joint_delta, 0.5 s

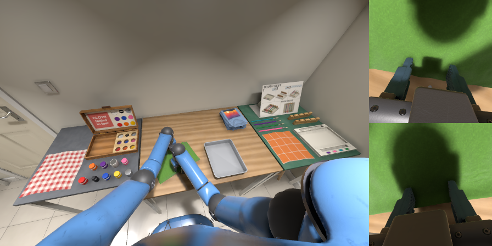R joints -24 9 89 0 -99 4, 457 -43 20, 0 1 -100, 35 -94 -1, 58. L joints -22 35 50 0 -85 -137, 591 6 20, 0 1 -100, -36 93 0, 58. Torso joints 720. Base. Camera 108 -14 845, 67 -12 -74, -18 -98 0

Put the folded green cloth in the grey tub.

R500500493500508500500 L500503487500512500500 B500500500
